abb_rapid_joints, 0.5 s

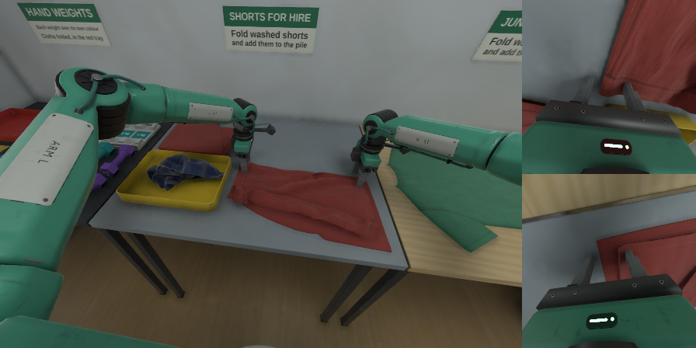R joints 93 32 -107 71 -82 76 -54, 721 -243 820, -1 1 -100, -100 -2 1, 60. L joints 101 19 -125 66 -66 66 -50, 732 159 821, 0 0 -100, -100 -2 0, 56. Torso joints 546. Base. Head 9 43. Camera 138 12 1342, 72 11 -69, 15 -99 0
T_ROB_R: MoveAbsJ [92.9,32.0,-107.2,70.6,-81.9,75.9,-53.9], vmax, fine, tool0;
T_ROB_R: g_MoveTo 60.1;
T_ROB_L: MoveAbsJ [101.4,18.6,-125.2,66.4,-66.0,66.3,-49.6], vmax, fine, tool0;
T_ROB_L: g_MoveTo 56.5;
Set_torso [546.4];
Set_base [0.0,0.0,0.0];
Set_head [8.6,43.1];

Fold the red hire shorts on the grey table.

T_ROB_R: MoveAbsJ [93.6,33.3,-107.5,73.6,-82.6,76.1,-52.2], vmax, fine, tool0;
T_ROB_R: g_MoveTo 84.2;
T_ROB_L: MoveAbsJ [101.4,18.7,-125.2,66.5,-66.2,65.9,-49.3], vmax, fine, tool0;
T_ROB_L: g_MoveTo 52.6;
Set_base [-0.2,0.0,0.0];
